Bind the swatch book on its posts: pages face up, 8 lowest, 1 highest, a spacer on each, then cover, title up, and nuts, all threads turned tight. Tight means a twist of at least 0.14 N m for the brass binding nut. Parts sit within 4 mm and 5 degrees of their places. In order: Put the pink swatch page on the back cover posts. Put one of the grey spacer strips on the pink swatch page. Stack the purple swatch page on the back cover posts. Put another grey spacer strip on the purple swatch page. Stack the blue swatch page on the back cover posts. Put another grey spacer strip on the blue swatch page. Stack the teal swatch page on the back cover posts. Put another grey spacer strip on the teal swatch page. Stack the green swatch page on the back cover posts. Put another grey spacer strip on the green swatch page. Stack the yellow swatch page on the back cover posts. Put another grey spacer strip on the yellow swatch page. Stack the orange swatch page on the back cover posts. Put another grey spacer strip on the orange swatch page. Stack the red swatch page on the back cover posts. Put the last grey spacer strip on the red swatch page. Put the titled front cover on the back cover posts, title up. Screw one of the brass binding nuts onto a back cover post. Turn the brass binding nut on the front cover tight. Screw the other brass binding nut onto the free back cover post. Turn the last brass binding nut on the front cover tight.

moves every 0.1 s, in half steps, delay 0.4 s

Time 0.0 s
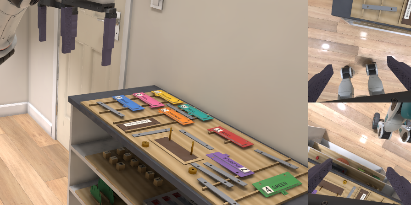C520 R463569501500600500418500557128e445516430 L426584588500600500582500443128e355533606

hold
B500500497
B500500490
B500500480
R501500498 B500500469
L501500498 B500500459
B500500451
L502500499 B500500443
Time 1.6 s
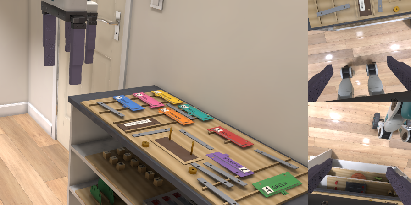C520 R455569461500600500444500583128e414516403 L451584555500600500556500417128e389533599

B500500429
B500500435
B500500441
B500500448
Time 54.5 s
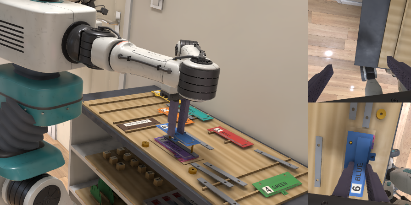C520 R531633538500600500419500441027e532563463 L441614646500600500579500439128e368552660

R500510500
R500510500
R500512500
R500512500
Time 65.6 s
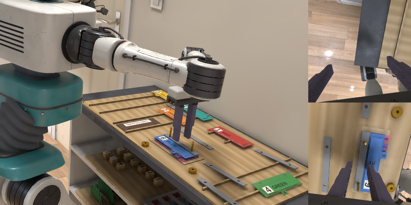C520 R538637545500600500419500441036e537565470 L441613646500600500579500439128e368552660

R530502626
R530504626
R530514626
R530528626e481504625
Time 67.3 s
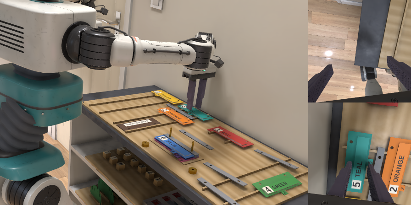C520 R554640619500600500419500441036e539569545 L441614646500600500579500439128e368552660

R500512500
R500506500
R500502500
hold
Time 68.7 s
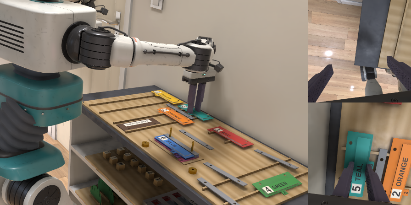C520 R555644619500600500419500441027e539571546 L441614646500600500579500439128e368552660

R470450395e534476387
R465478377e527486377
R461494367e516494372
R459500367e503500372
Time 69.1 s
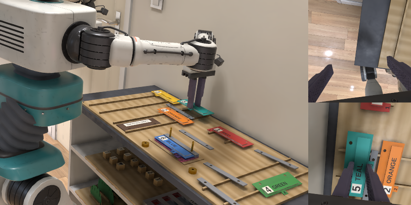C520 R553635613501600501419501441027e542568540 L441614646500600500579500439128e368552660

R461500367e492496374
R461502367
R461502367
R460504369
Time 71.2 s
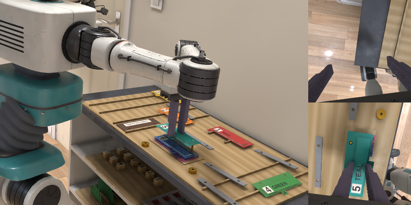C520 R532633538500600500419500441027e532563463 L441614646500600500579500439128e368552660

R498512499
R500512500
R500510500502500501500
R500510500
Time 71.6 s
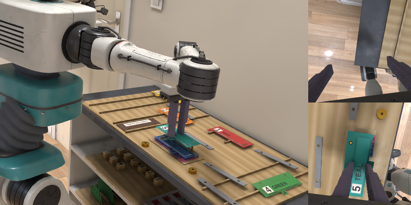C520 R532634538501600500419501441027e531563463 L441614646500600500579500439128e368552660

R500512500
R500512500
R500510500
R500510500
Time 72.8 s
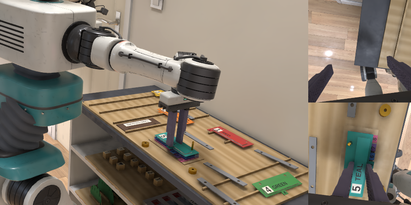C520 R531642538500600501419501441027e532564463 L441614646500600500579500439128e368552660

R500500500500500500508
hold
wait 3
R500492500
R500476500
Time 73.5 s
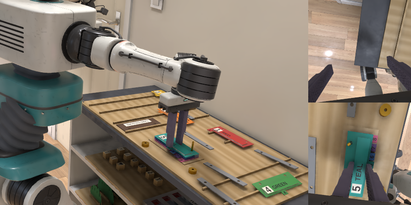C520 R531642538501600501419501441030e532564463 L441614646500600500579500439128e368552660

R511460490
R528446474498500499500
R552452452497500497500
R580476426495500497500e460502454
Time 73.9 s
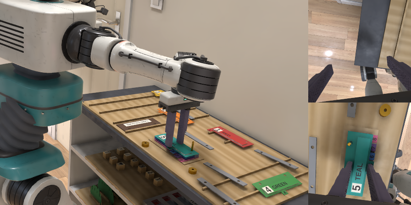C520 R531641538500600501419501441035e532564463 L441614646500600500579500439128e368552660

R597500410494500498500
R602518403494500498500
R597532410495500497500
R583542423495500495500
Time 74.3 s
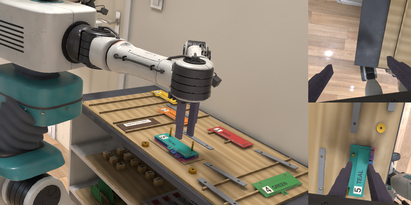C520 R540631530502600500419501441035e527562458 L441614646500600500579500439128e368552660

R558538445495500495500e495502495
R529526470
R510514492
hold
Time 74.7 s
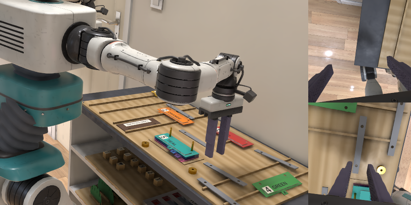C520 R561635511503600496419500441035e519562451 L441614646500600500579500439128e368553660

hold
hold
hold
hold
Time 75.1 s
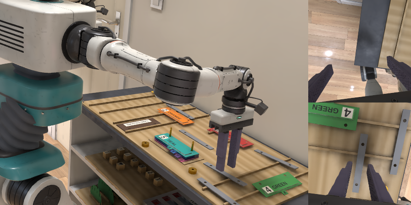C520 R567640505504600495419500441035e519562450 L441614646500600500579500439128e368552660

R500508500
R500516500
R500518500
R500516500
R500514500
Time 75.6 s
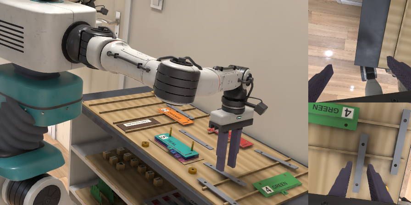C520 R567640505505600494419501441035e519562450 L441614646500600500579500439128e368552660

R501510498
hold
R500500500
hold
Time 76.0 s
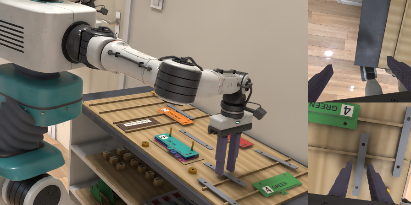C520 R567644505505600494419500441035e519562450 L441614646500600500579500439128e368552660

hold
R500500500500500500477
hold
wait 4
R500492500
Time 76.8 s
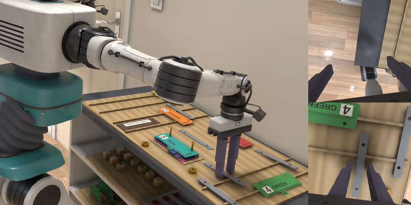C520 R567645505505600494419500441035e519562450 L441614646500600500579500439128e368552660

R500476500500500500492
R494454507
R485432517499500502500
R466434541501500502500
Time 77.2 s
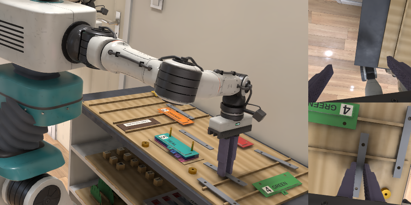C520 R567645505505600494419500441017e519562450 L441614646500600500579500439128e368552660

R441458573503500503500
R424484598505500503500e537508531
R415498608505500505500e546510543
R416508604505500505500
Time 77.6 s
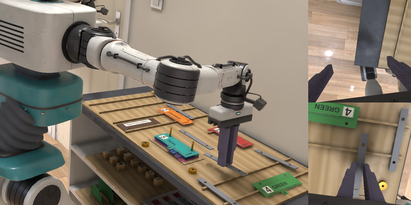C520 R566635507505600495419501441017e519562450 L441614646500600500579500439128e368552660

R425516596505500505500
R444518572505500503500
R469514539
R488508513504500501500
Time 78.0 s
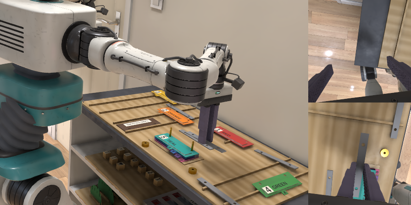C520 R550630526503600497419501441017e526563456 L441614646500600500579500439128e368552660

R497502503
hold
hold
hold
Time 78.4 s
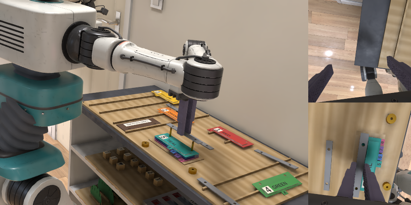C520 R538633542501600500419501441017e534564467 L441614646500600500579500439128e368552660

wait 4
R498500501499500502500
R497502503
R499508502
R500512500
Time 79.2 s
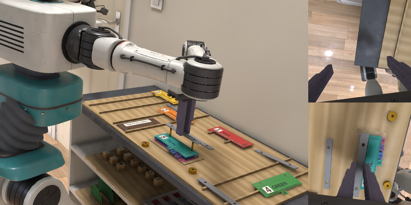C520 R537633542501600501419501441017e534564466 L441614646500600500579500439128e368552660

R500512500
R500510500
R500510500
R500512500
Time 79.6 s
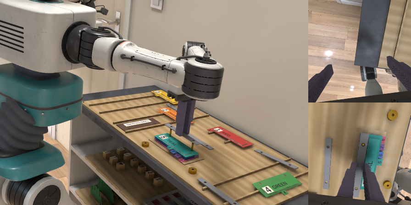C520 R537634542500600501419500441017e534564467 L441614646500600500579500439128e368552660

R500512500
R500512500
R500510500
R500510500
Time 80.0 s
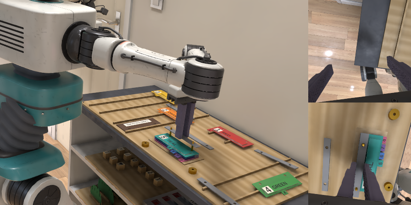C520 R537637542500600501419500441017e534564467 L441614646500600500579500439128e368552660

R500512500
R500512500
hold
R500502500
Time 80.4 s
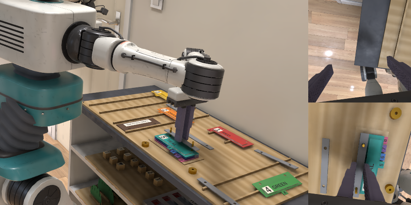C520 R537639542500600501419500441017e535564467 L441614646500600500579500439128e368552660

hold
hold
R500500500500500500519
hold
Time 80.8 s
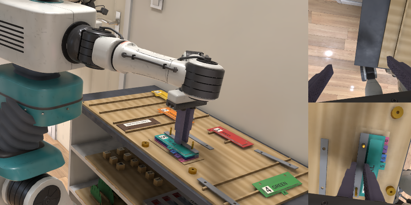C520 R537641542500600501419500441017e535565467 L441614646500600500579500439128e368552660

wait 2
R500498500
R502488499500506500500
R508476494500518500500
R523458485502542501500
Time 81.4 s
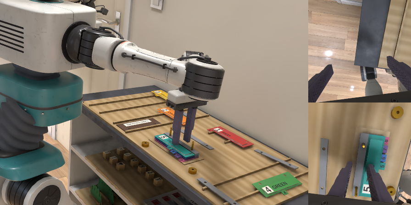C520 R537641542500600501419500441036e535565467 L441614646500600500579500439128e368552660

R535444476501568502500
R541456470501584504500
R546480467501592504500
R549496465501596504500
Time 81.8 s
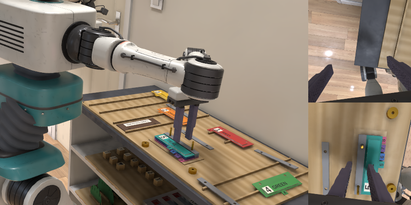C520 R538637541500600501414500450036e534564467 L441614646500600500579500439128e368552660

R548500467501596504500e486502482
R548500467501594504500e489504487
R548500467500594506500e491502487
R546500467498596506500e492498492
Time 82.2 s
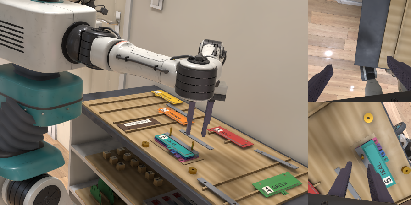C520 R548630535498600503401498513036e530563461 L441614646500600500579500439128e368552660

R546502467498596506500e495500495
R548502467498594508500e499502496
R548500467498594508500
R548500467498594508500
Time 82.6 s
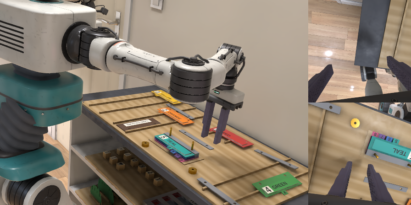C520 R559630527496600505435493576036e527563457 L441613646500600500579500439128e368553660

R546500467498594508500
R546500467497594510500
R548500467495596509500
R548500467495596511500
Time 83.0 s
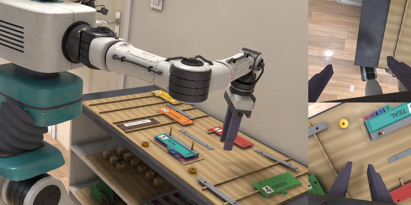C520 R569630520495600507502493600036e526563457 L441614646500600500579500439128e368552660

R548500467495594511500
R548500467495594511500
R546500467495594511500
R546500467495594511500
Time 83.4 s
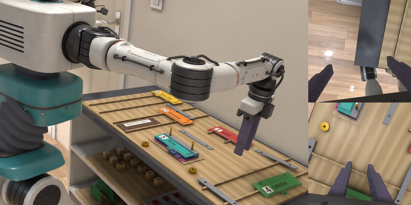C520 R580630513493599509569498572036e527563458 L441614646500600500579500439128e368552660

R548502467493594512500
R548512467493594512500
R548524469493592512500
R543532470493584512500
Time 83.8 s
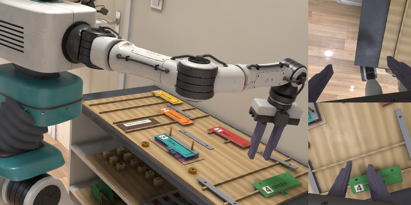C520 R590630506491599512599508509036e530563461 L441614646500600500579500439128e368552660

R538538473493574511500
R526530482496550507500
R513518491497524503500
R505508497
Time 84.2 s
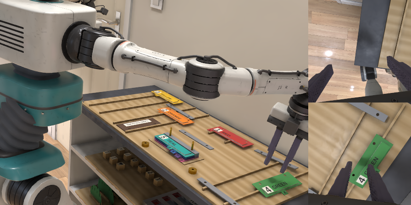C520 R601633499489598514579517442036e535564468 L441614646500600500579500439128e368552660

hold
hold
hold
hold
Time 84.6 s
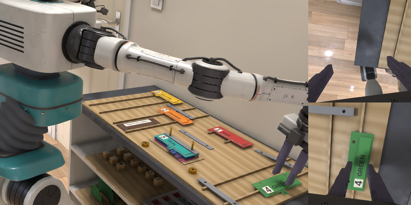C520 R605639495488598515556519419036e539566475 L441614646500600500579500439128e368552660

R500508500
R500518500
R500522500
R500520500
R499516502
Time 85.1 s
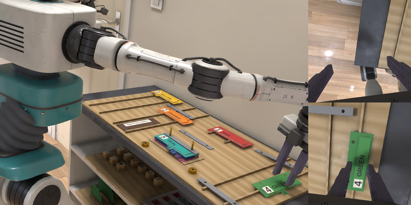C520 R605639495488598514556518420036e539566475 L441614646500600500579500439128e368552660

R499510502
hold
hold
hold
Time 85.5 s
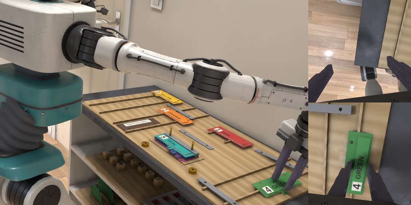C520 R605643495488598514556518420036e539567475 L441614646500600500579500439128e368552660

hold
R500500500500500500486
hold
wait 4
R500492500
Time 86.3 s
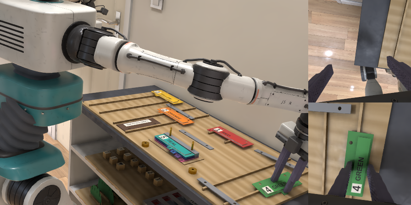C520 R605644496489598515557518420036e539568476 L441614646500600500579500439128e368552660

R500478500500500500492
R493456504501488496500
R482432512503466495500
R469432516505442491500
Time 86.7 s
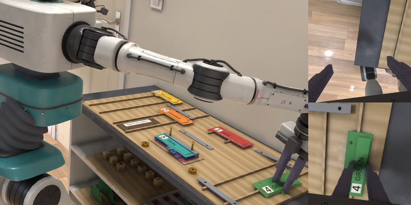C520 R605644495488598514557518420027e539568476 L441614646500600500579500439128e368552660

R456456525506420487500
R447480529507408488500
R444494531507402488500
R446500533507402488500
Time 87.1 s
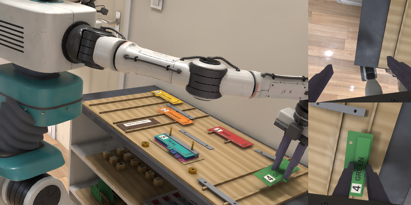C520 R603633497490598514571517431027e537565472 L441614646500600500579500439128e368552660

R446500533505402489500
R446500531505402489500
R446500531505402489500e483500479
R446500531505402489500e486504484
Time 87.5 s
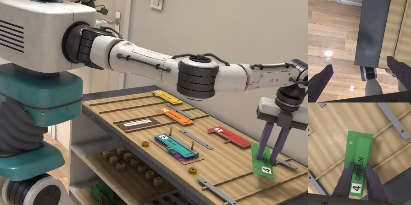C520 R591629503492599512599509495027e531562462 L441614646500600500579500439128e368552660

R448500532505402491500
R446502531505400491500
R446502531503400490500
R446500531502402492500
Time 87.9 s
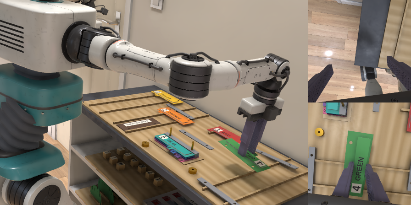C520 R579629510494599509576499565027e526561457 L441614646500600500579500439128e368552660

R446500531502402492500
R446500531502402492500
R448500532502400494500e505508503
R448500532502400494500
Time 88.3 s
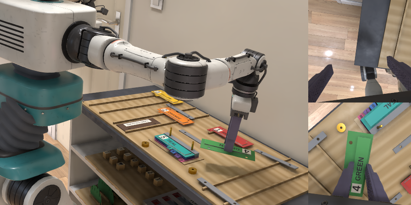C520 R567629517495600507510493599027e523560454 L441614646500600500579500439128e368552660

R446500531502402494500
R444500531500402494500
R446500531499400496500
R448502532499400498500
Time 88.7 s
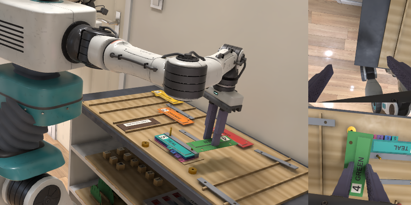C520 R556629524497600505438494579027e523561454 L441614646500600500579500439128e368552660

R448502532499402498500
R449506530499406496500
R453516527499414498500
R466518520500436500500
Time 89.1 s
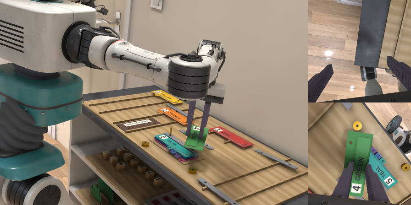C520 R544629531498600503401498514027e525561456 L441614646500600500579500439128e368552660

R482512512500466500500
R493506504500488500500
hold
hold
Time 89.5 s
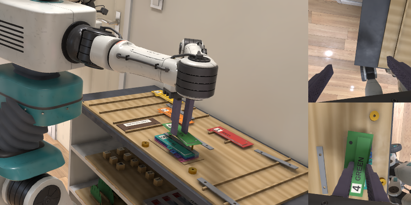C520 R533632537499600500414500449027e530562461 L441614646500600500579500439128e368552660

hold
hold
hold
hold
hold
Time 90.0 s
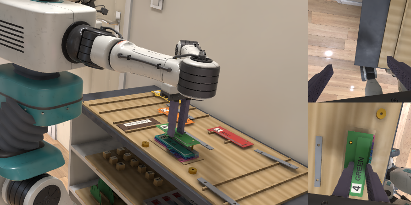C520 R531633538499600500419500441027e531562463 L441614646500600500579500439128e368552660

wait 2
R499502502498500499500
R499508502
R500512500
R500512500
R500510500
R500510500
R500510500
